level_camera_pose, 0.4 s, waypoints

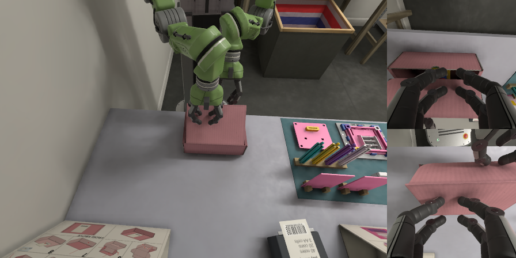R 32 505 378, 0 100 0, 100 0 -6, 21, tips 19 -18 146, 18 18 146, -18 18 147, -18 -18 147. L 114 536 475, -2 92 -40, 100 0 -5, 14, tips 18 15 147, 18 -15 146, -18 -14 146, -18 15 146. Base. Camera 661, -1 84 55, 100 1 0
R508626344500600500600500494021t500500500i500500500m500500500r500500500 L528634369498592460600500495014t500500500i500500500m500500500r500500500 B500500500

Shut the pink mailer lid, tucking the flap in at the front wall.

R508631347500600500600500494019t499501500i500499500 L528642368498592460600500495014m500499500r500501501
